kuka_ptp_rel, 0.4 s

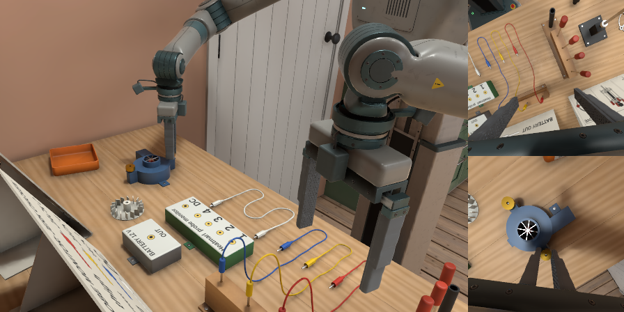R joints 52 41 -77 91 61 -78 -102, 583 -262 853, 0 0 -100, -47 -88 0, 23. L joints 50 57 -48 100 70 -99 33, 579 428 1036, 0 0 -100, 0 100 0, 128. Torso joints 886. Base. Camera 915 746 1396, -42 -78 -46, -89 45 5

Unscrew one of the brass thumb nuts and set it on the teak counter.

R: PTP_REL {A1 3.15, A2 0.25, A3 -4.96, A4 -0.02, A5 1.88, A6 2.58, A7 -35.83}
R: GRIP(0.0)
